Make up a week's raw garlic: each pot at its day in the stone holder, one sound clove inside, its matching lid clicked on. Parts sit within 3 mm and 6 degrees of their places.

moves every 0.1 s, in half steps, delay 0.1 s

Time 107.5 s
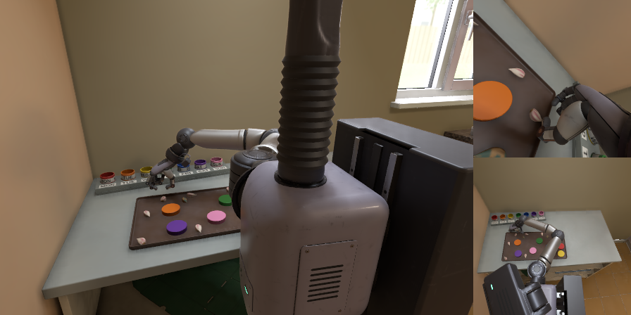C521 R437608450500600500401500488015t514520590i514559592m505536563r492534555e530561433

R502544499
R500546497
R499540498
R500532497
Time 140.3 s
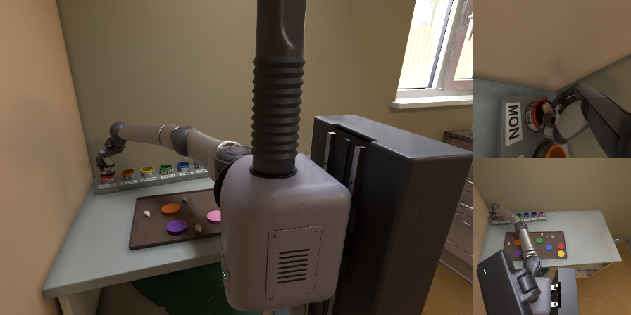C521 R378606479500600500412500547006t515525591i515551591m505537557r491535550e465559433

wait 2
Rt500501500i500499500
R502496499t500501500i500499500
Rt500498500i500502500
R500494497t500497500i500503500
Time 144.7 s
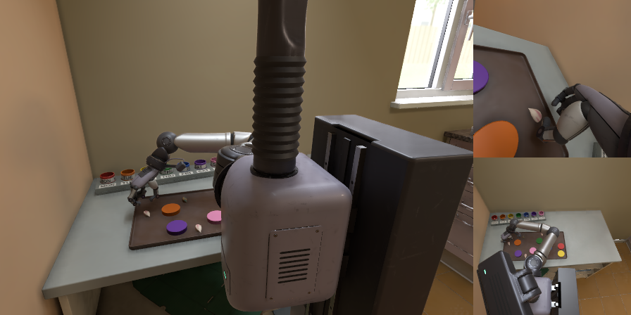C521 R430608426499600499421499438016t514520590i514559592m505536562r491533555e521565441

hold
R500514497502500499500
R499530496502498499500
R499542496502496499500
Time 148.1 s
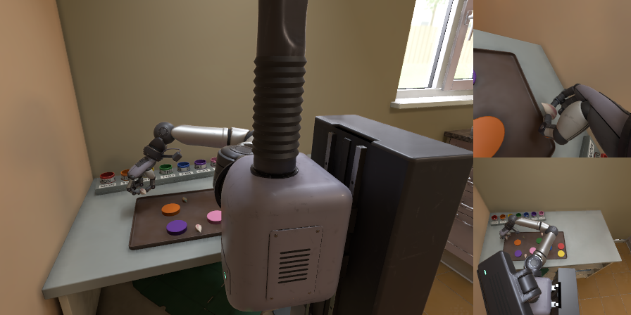C521 R428601430500600500419500441007t514525590i515552591m505537556r492535550e519564442

R435480607500548500500
R433492611500550500500
R433498611502550499500
R432500613503550500500
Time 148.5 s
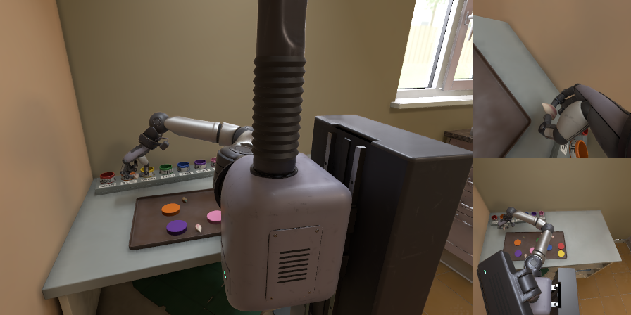C521 R417595449500600499406500467007t514525590i515552591m505537556r492535550e510562443

R432502613503550500500
R433500614503550500500
R435500613503550500500
R438502608503548500500
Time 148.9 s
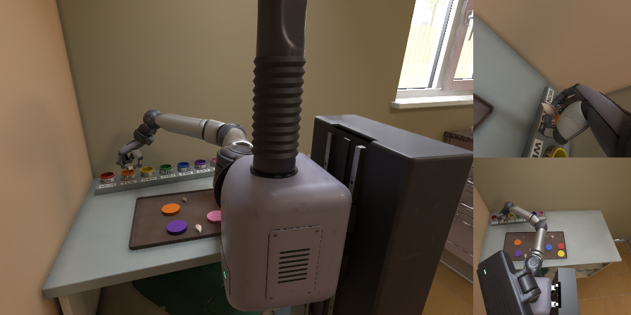C521 R406595468501600499400501495007t514525590i515552591m505537556r492535550e498560444

R444504595503544500500
R454508576503536500500
R468510555503526500500
R481510534503516500500
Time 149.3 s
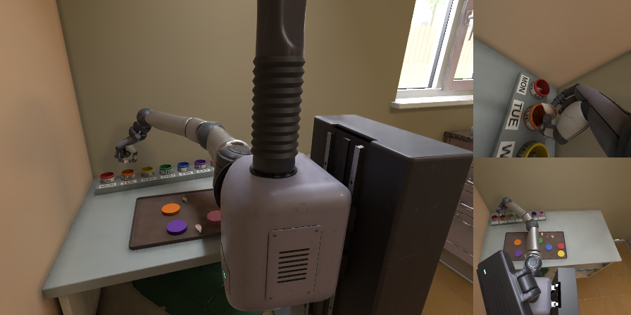C521 R396596484501600499402501518007t514525590i515552591m505537556r492535550e483558441

hold
hold
R500500500
hold
hold
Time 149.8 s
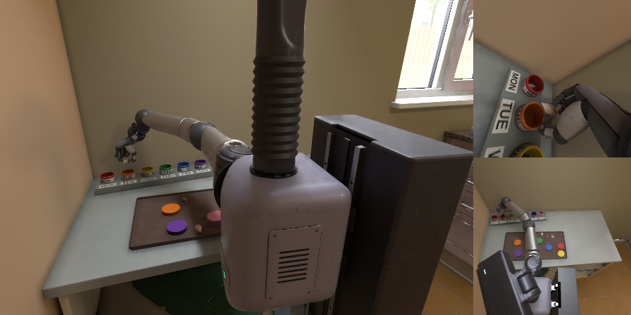C521 R395598487501600500403501523007t514525590i515552591m505537556r492535550e477557439

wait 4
R503496497
hold
hold
hold
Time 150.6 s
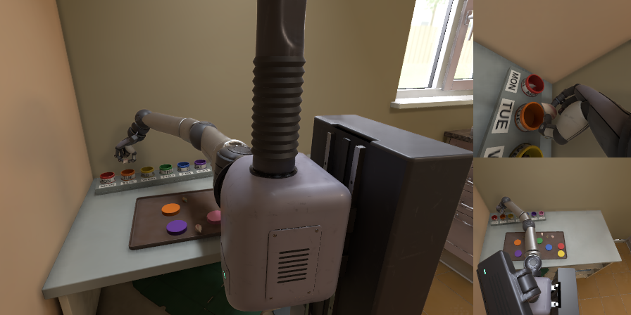C521 R395598487501600500403501523007t514525590i515552591m505537556r492535550e477557439

hold
R502512499
R504524502
R504534502500500503500
R504536502
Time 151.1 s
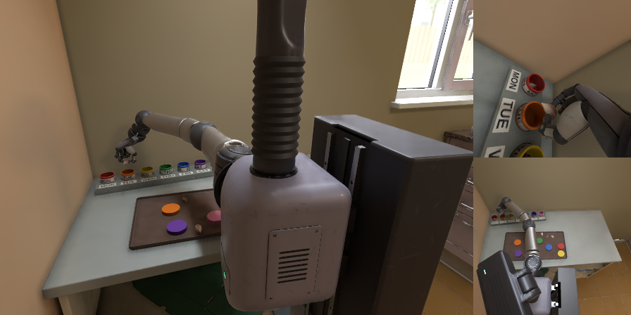C521 R395599487501600500403501523007t514525590i515552591m505537556r492535550e477557439

R504534499
R503526497
R502516499
hold
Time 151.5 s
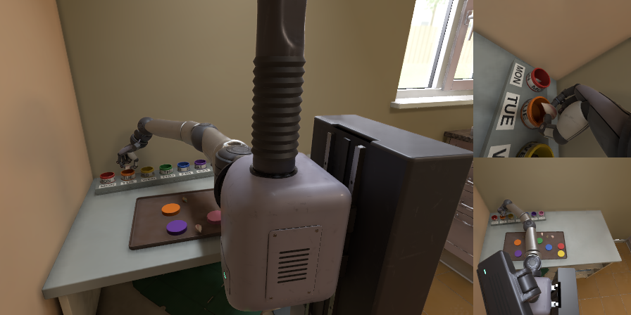C521 R395605488499600500403500523007t514525590i515552591m505537556r492535550e478559440

hold
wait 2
R502496496t500501500i500499500
Rt500499500i500501500
R500494497t500497500i500502500
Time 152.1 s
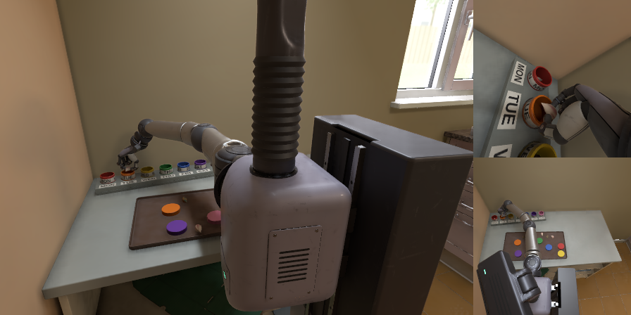C521 R395606488499600500403500523007t514525590i515552591m505537556r492535550e478559440

R500486497t500496500i500503499
R500472497t499495500i499504500
R503454495t499498500i499505500m500500502r500500502
R508440488500498500500t500499500m500500504r500499504
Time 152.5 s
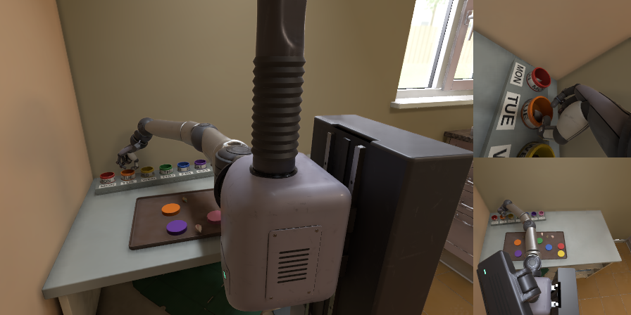C521 R395604488499600500403499523013t514521590i515555591m505537556r492535550e478558440

R521438465500490500500m500500505r500499504
R536444440500482500500m500500504r500499503
R554462414500472500500r500500502
R564478398500468500500
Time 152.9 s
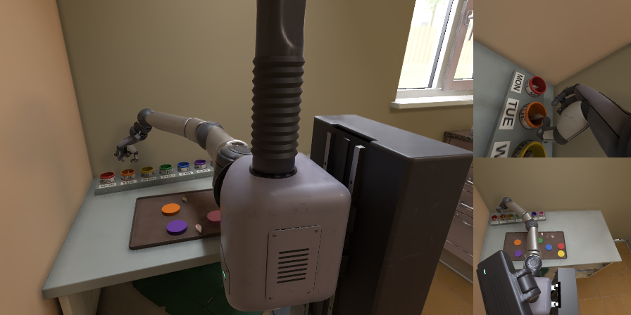C521 R398595483499600500402500519015t514520590i514559591m505536561r492534554e484558441

R568490390500466500500m500500501r500500501
R570496386499464498500
R568498387499464498500
R567500389499464498500e579512495
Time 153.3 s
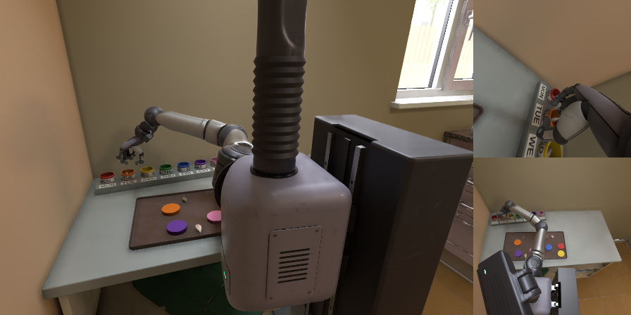C521 R408592467499600500400499501015t514520590i514559591m505536562r492534555e501561444

R560500399499468498500e565506494
R553500413499472498500
R539500434499480498500
R526500453497486500500
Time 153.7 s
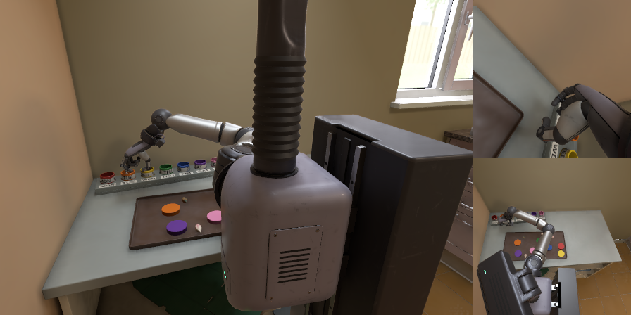C521 R418592452500600501401500484015t514520590i514559591m505536562r492534555e513563443

R514500473
hold
R502500493500498500500
hold
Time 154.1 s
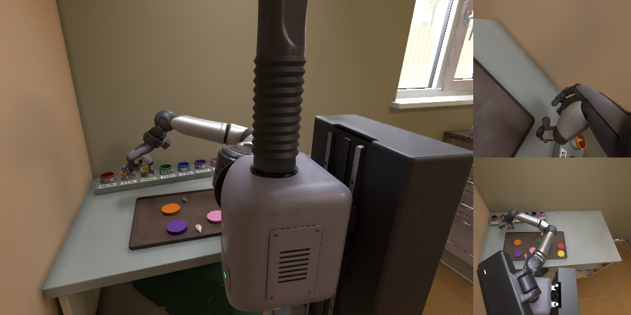C521 R422593445500600500403500476015t514520590i514559591m505536562r492534555e516564442

hold
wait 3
R497498500
hold
hold
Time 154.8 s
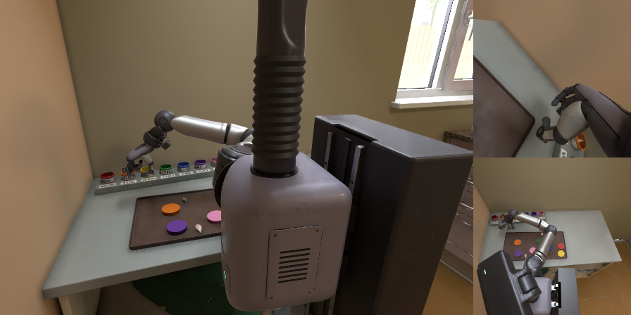C521 R422593444500600500403500476015t514520590i514559591m505536562r492534555e516564442

R499500498
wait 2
B497500500
B489499500
B478497500
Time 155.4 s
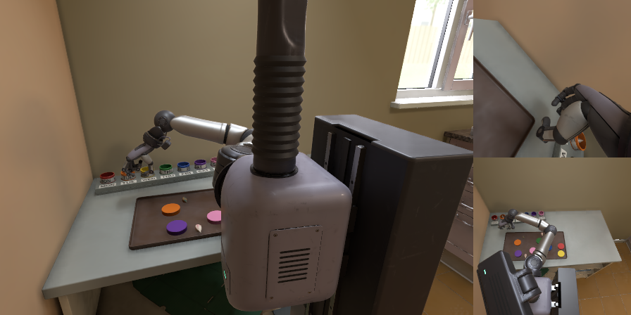C521 R422593445500600500403500476015t514520590i514559591m505536562r492534555e516563442

B466496500
B455495501
B445494501
B438493501
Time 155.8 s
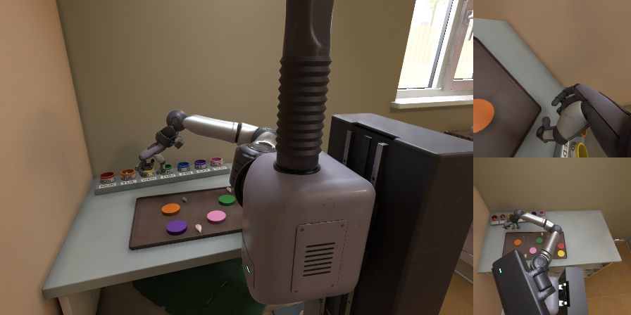C521 R434593448500600500403500476015t514520590i514559591m505536562r492534555e528564446

B434492500
B432492500
B432492501
B434492501
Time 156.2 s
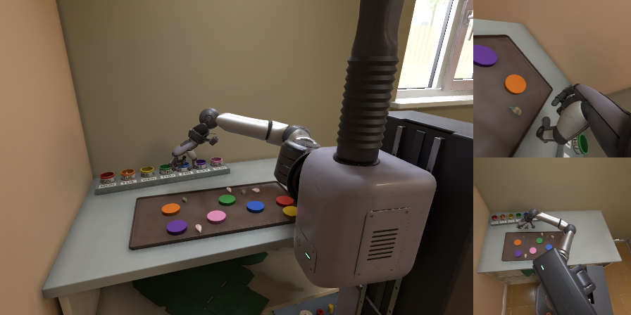C521 R456593455500600500403500476015t514520590i514559591m505536562r492534555e554563453

B438493501
B444494500
B453495500
B463495500
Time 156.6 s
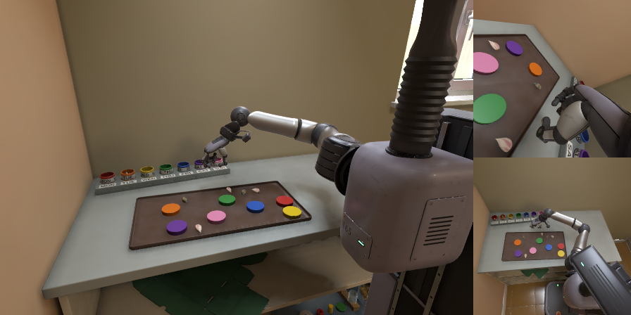C521 R485593463499600500403499475015t514520590i514559591m505536562r492534555e578563461

B475497500
B487498500
hold
hold
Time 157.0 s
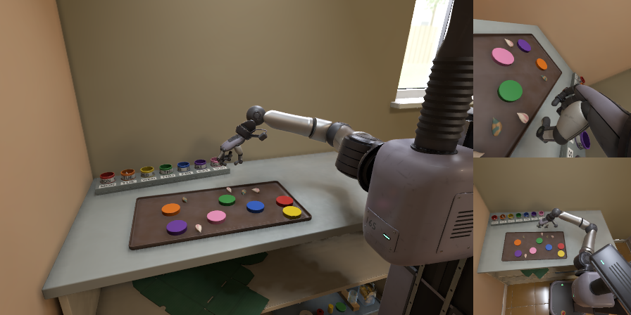C521 R496593466499600499403499475015t514520590i514559591m505536562r492534555e589563464

hold
hold
hold
hold
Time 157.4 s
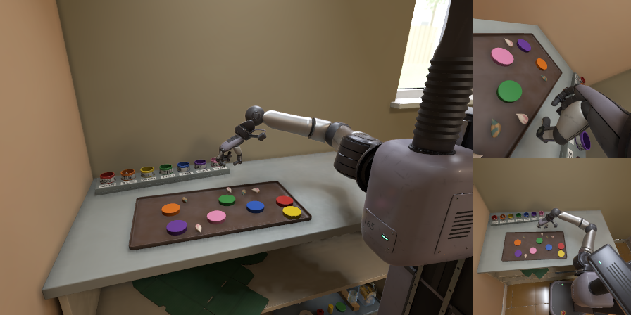C521 R495593466500600500403500475015t514520590i514559591m505536562r492534555e589563464

hold
R496508498
R493518498
R493534498
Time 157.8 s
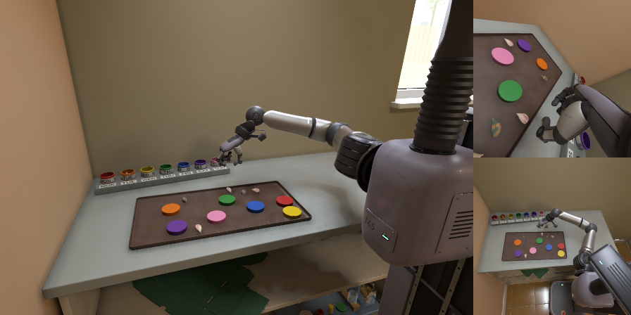C521 R495593466500600500403499475015t514520590i514559591m505536562r492534555e589564464

R493546498502502499500
R496556498
R497560497
R499552496
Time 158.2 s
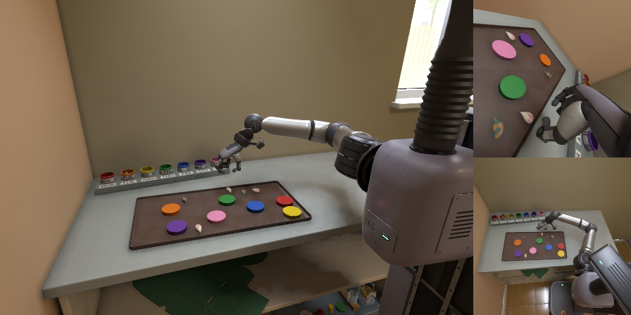C521 R494600466500600500403500476015t514520590i514559591m505536562r492534555e589564464

R500538497
R499522498
hold
R499502498
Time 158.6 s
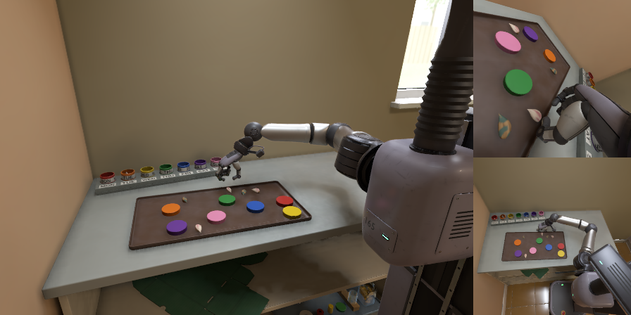C521 R494607466500600500403500476015t514520590i514559591m505536562r492534555e590564464

hold
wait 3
R500514497500498500500
R499528498500496500500
R499542498
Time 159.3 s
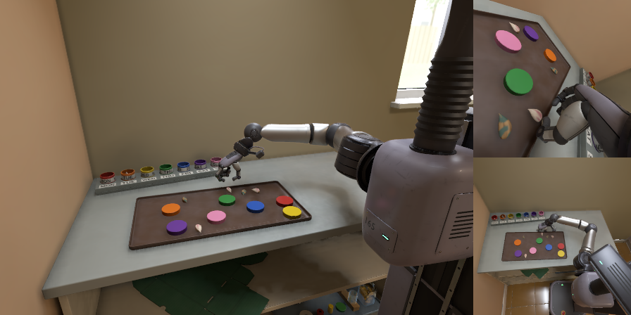C521 R494608466500600500403500476015t514520590i514559591m505536562r492534555e590564464

R497544497500496500500
R500538497500496500500
R500530497
R499522498
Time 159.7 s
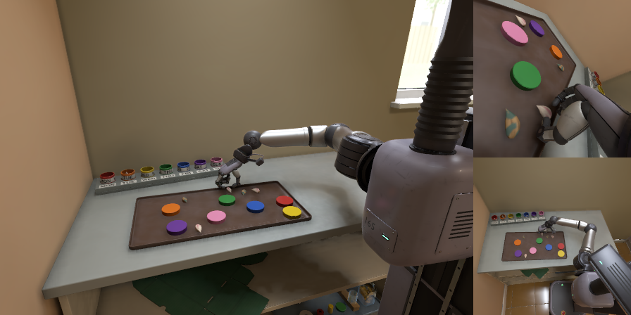C521 R494616466500600500404500473015t514520590i514559591m505536562r492534555e589564464

R499518498
R500512497
R500506497
hold
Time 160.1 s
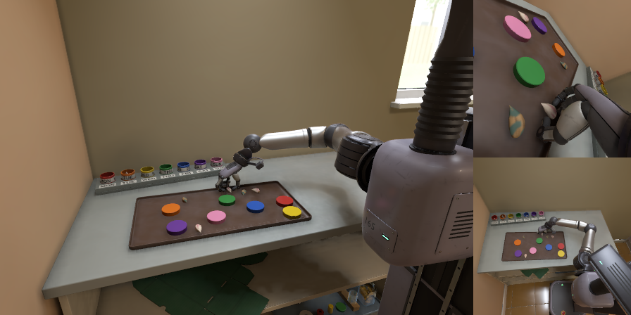C521 R494618466500600500404500473015t514520590i514559591m505536562r492534555e588565464

R500502497
Ri500501501
hold
Rt500505500i500496501
R500500497
hold
Ri500495500
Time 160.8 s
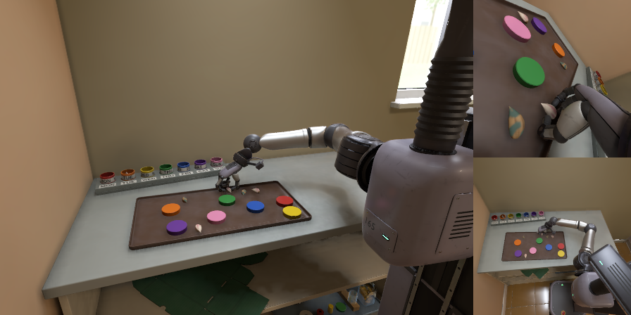C521 R494618466499600500404499473012t514523590i514557591m505536562r492534555e588565464

Rt500501500i500495500
Rt500499500i501495500
Rt500497500i500499500
Rt500501499i500498499m500500499
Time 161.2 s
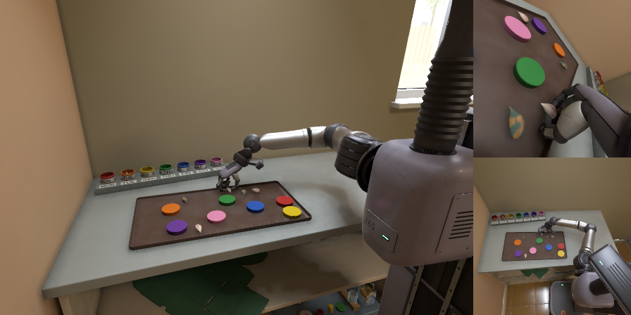C521 R494618466500600500404500473008t514524590i515553592m505536562r492534555e588565464

R502500499m500500497r500500498
R502498499t500503499i500497499
R500488497m500500497r500500497
R499476498m500500497
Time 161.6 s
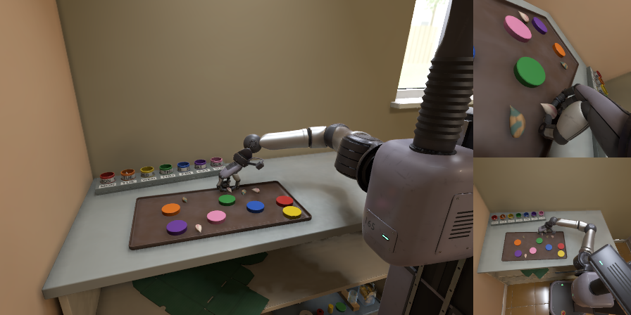C521 R494618466500600500404500473007t514525590i515552591m505536560r492534553e588565464

R499456498t500503499r500500498
R497438500i501497499m500500498r500500498
R494418508500506500500m500501498r500501498
R483402524500512500500
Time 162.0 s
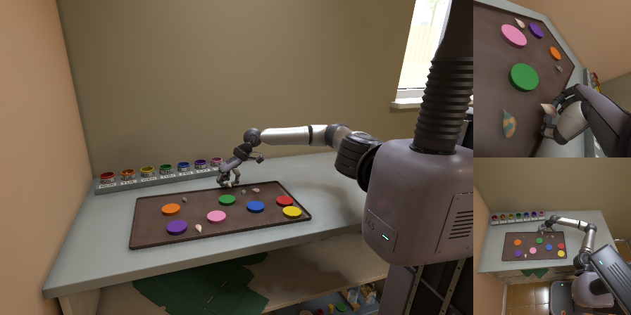C521 R494611466500600500404500473007t514525590i515552591m505537557r492534551e589564464

R468406547500524500500i500497499
R450426572500534500500
R440454591500542500500
R433478601500546500500
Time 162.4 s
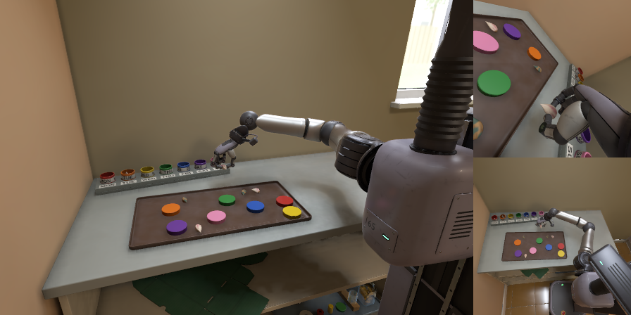C521 R488597475500600500401500487007t514525590i515552591m505537556r492535550e585562465

R431492605500548500500
R430498604501550502500
R430500604503550500500
R433500604503550500500
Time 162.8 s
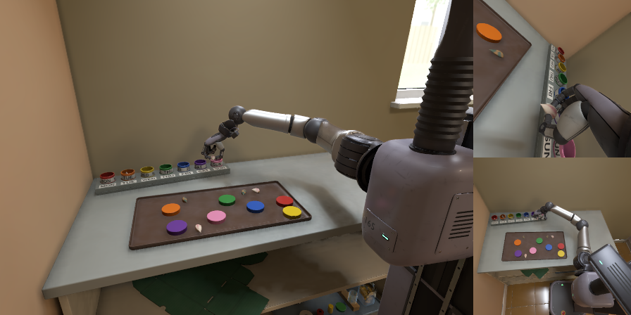C521 R477595492500600499401500514007t514525590i515552591m505537556r492535550e572560466

R436502599503548500500
R443504591503544500500
R453508572503534500500
R467510551503524500500
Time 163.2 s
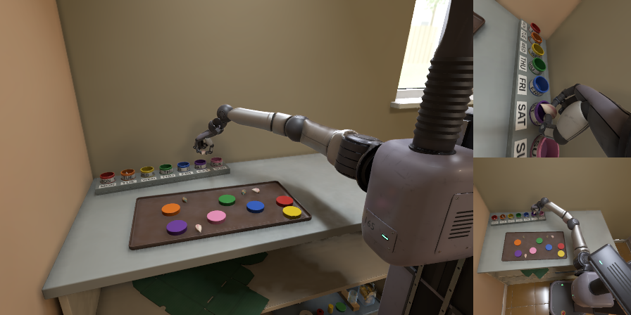C521 R468596506500600499407500537007t514525590i515552591m505537556r492535550e554557462

R481510531503514500500
R491506515503508500500
hold
hold
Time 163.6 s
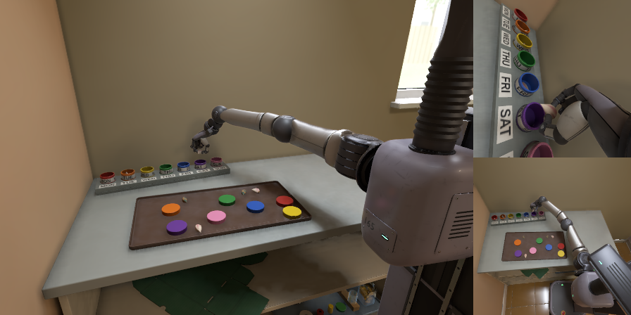C521 R463598514500600499412500547007t514525590i515552591m505537556r492535550e543556457

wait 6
R503496497
hold
hold
R502498496
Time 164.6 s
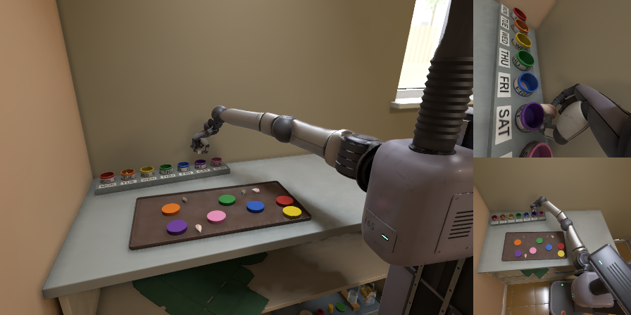C521 R463598514500600500412500547007t514525590i515552591m505537556r492535550e542556457

R502498496
hold
hold
R503510497
R502524496
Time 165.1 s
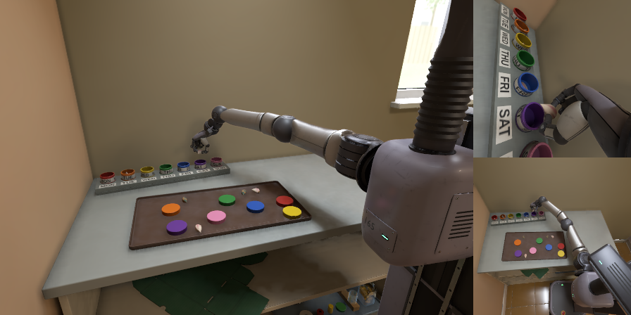C521 R463598514500600500412500547007t514525590i515552591m505537556r492535550e543556458

R502534496
R500536497
R502532499
R502526499
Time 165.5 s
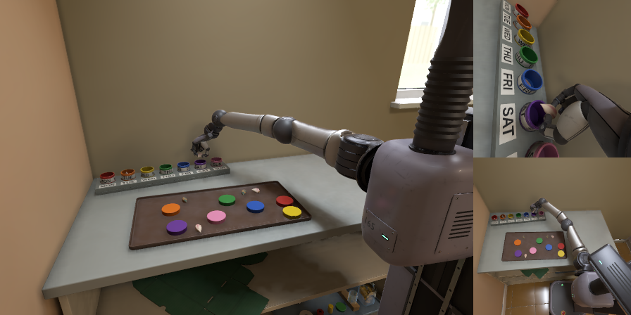C521 R463602513500600500412500547007t514525590i515552591m505537556r492535550e543558458

R502516496
hold
hold
Rt501502499
